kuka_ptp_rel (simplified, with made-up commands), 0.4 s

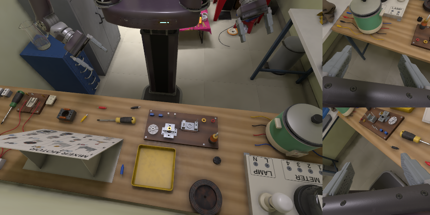R joints 46 6 74 89 -124 -62 -140, 302 -205 247, 25 78 -57, 76 -52 -39, 94. L joints 108 10 39 134 -78 -52 158, 154 455 301, 69 37 -62, 28 -93 -24, 94. Torso joints 855. Base. Camera 789 165 738, -49 -10 -87, -14 99 -4

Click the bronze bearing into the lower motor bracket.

R: PTP_REL {A1 -0.13, A2 -0.01, A3 0.00, A4 0.00, A5 0.10, A6 0.04, A7 0.05}
L: PTP_REL {A1 -9.02, A2 -2.62, A3 2.73, A4 -0.36, A5 7.11, A6 5.45, A7 -6.96}
L: GRIP(58.2)
